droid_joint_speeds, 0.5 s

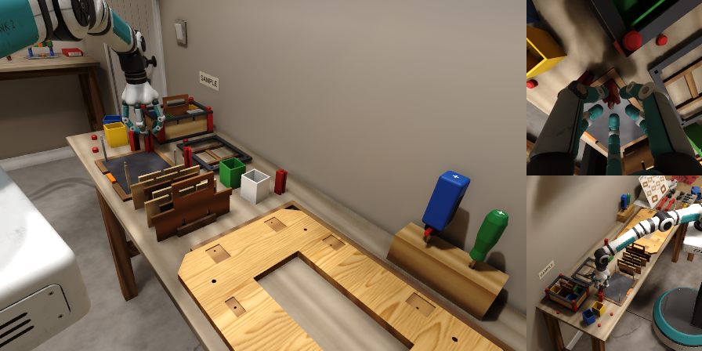R joints -46 76 35 -4 67 146, 594 536 92, 7 -2 -100, -15 -99 1, 38, tips 0 -28 147, 25 -8 146, 15 22 146, -16 21 147, -25 -8 146. Torso joints 798. Base. Camera 118 -327 484, 68 54 -51, 65 -76 7

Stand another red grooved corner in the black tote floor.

[-0.04, -0.17, 0.18, 0.01, -0.10, -1.21, 0.76, 0.000, 0.000, 0.000, 0.000, 0.000, 0.000, 0.000, 0.000, 0.000, 0.000, 0.000, 0.000, 0.000, 0.000, 0.000, 0.000, 0.000, 0.000, 0.000]
